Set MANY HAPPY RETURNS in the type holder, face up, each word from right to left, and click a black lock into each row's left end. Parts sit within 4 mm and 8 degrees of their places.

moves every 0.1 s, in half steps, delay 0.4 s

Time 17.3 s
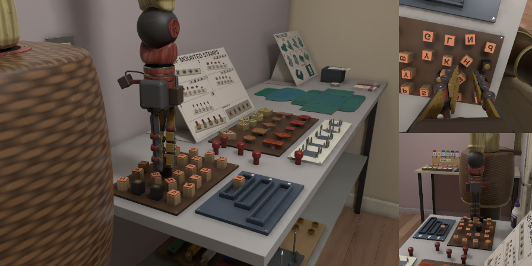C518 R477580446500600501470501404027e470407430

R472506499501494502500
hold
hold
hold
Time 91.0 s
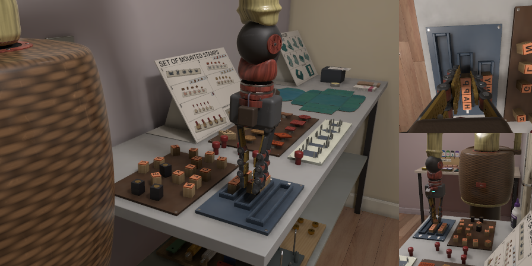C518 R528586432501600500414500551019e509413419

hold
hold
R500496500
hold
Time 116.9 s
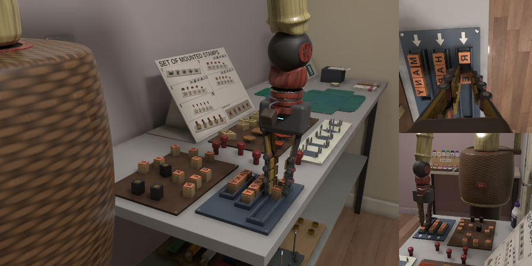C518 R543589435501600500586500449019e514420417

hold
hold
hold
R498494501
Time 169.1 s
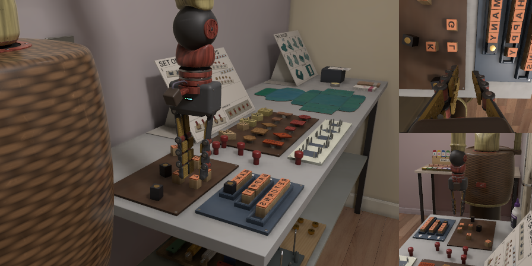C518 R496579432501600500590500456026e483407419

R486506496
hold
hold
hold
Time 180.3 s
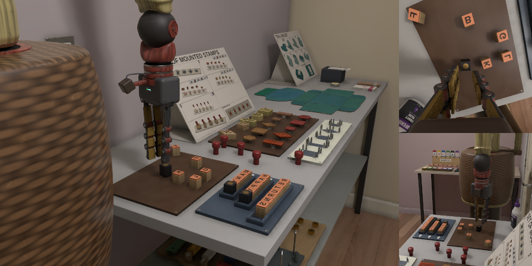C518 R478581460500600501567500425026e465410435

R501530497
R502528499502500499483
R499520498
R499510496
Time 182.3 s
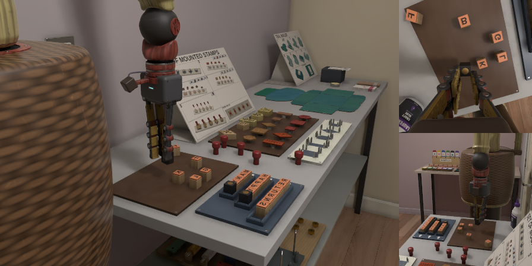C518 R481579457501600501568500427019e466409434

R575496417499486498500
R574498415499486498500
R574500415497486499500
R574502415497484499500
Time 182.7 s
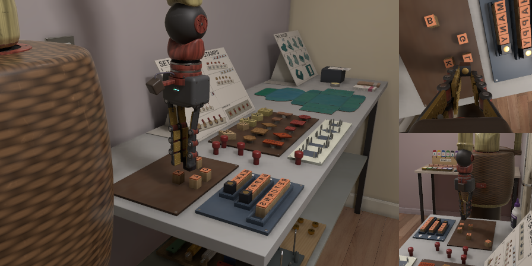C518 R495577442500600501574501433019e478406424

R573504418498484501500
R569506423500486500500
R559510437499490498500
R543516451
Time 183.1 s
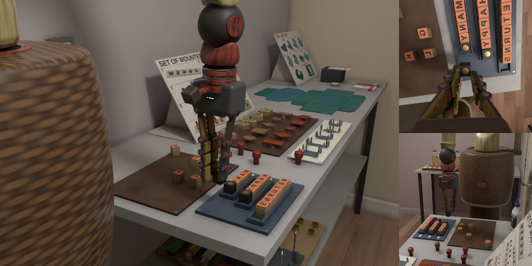C518 R511577425500600501581501441019e490406411

R521524474
R506526492499498498500
R496518499
R498504501
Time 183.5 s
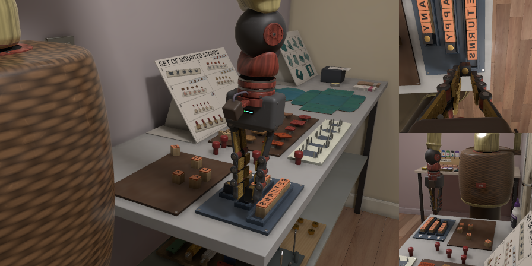C518 R525580410499600501586501448019e501409398

hold
hold
hold
hold
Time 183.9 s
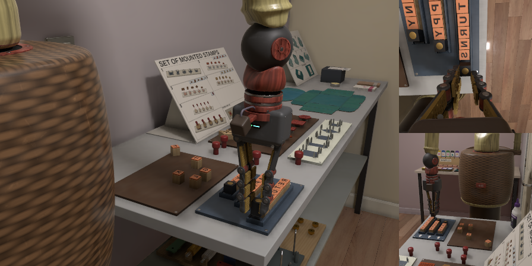C518 R527585408500600500586500449019e504413397

R496496501
hold
R496496501
hold
hold
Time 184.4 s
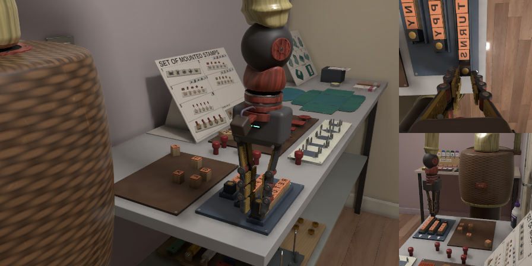C518 R527585408500600500586500449019e504413397

R501500504
R502502506
R499506504
R498508501
R497508499
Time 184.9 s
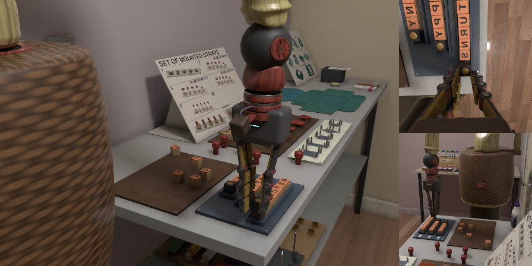C518 R527584408500600500586500449019e504413397

R497506499
R497504499
R498504501
R496506499
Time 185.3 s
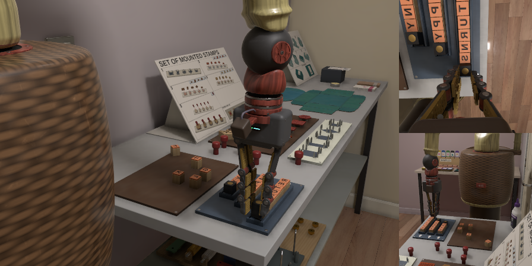C518 R527586409500600500586500449019e505415398

R496508499
R493512498
R493518498
R493520498
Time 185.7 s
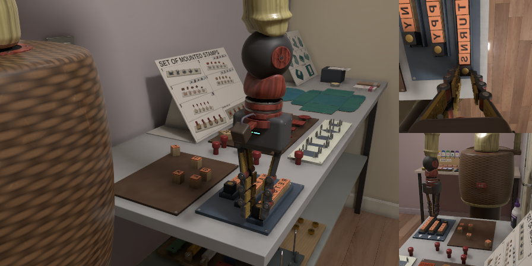C518 R527588409500600500586500449019e506417398

R493524498
R491526499
hold
hold
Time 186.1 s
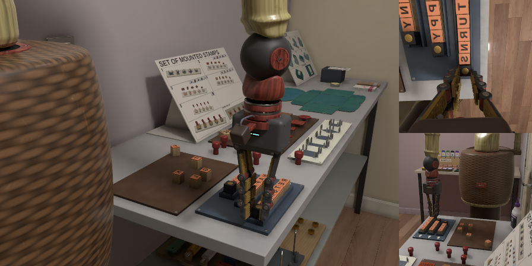C518 R527588409501600501586500449019e506417398

R493518498
R496512499
R496502499
R498494501
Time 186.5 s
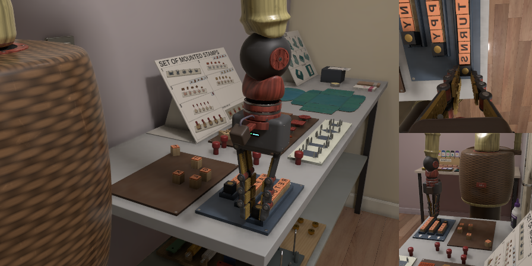C518 R527588409501600501586500449019e506418399

R498492501
hold
hold
R498494501
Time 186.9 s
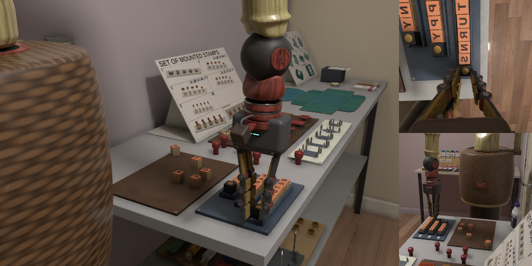C518 R527588409501600500586500449019e506417398

R498496501500500500510
R498496501500500500508
hold
hold
hold
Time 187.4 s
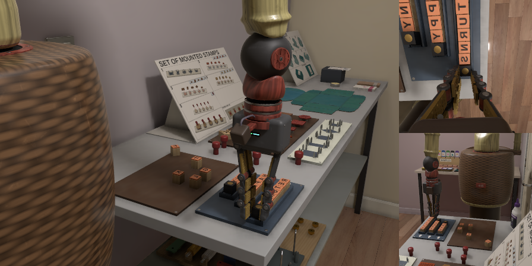C518 R527588409500600500586500449019e506417398

hold
R496494499
R496484499
R497474499
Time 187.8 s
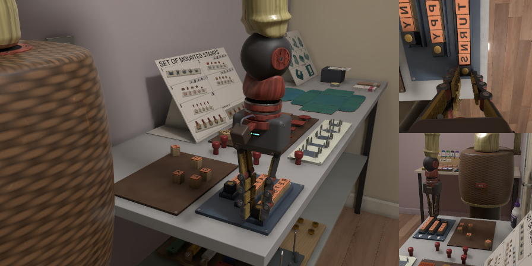C518 R527588409501600500586500449022e506417398

R497460499
R495448498500500500533
R487432494
R477418489
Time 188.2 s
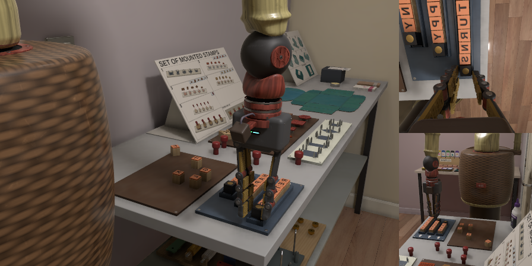C518 R527587409500600500586500449027e505416398

R464414483
R456418477
R450428473
R451438475
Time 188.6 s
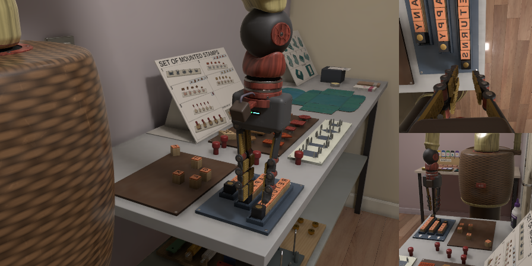C518 R527579409501600500586500449027e500407396

R457454479
R467466484
R482482491
R492492496
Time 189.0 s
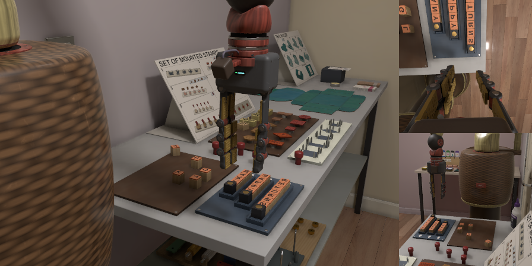C518 R518560404501600501586499449047e489391390

hold
hold
hold
hold
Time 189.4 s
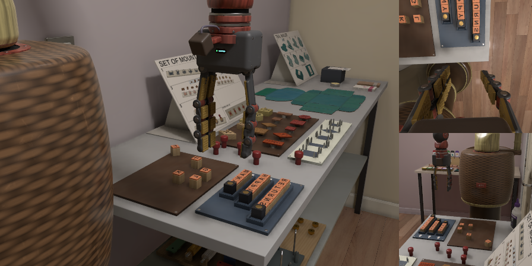C518 R512553401501600500586499449060e482384387

hold
hold
hold
hold
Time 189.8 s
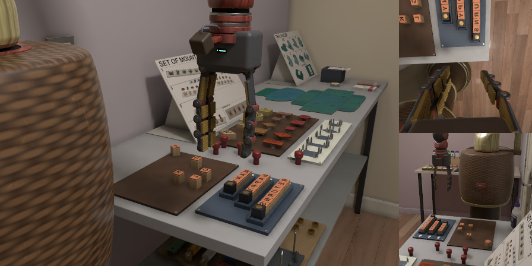C518 R512553401500600500586500449060e482384387

hold
hold
hold
hold
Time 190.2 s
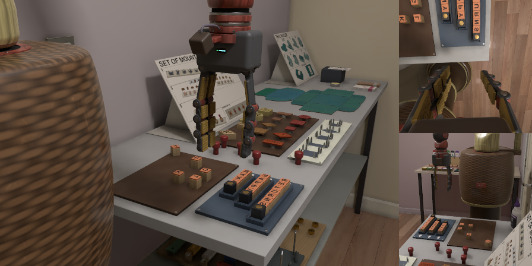C518 R512553401500600500586500449060e482384387

hold
hold
hold
hold
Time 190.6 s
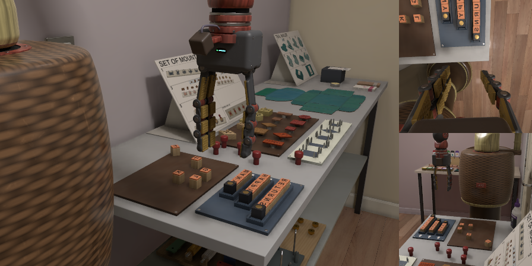C518 R512553401500600500586500449060e482384387

done
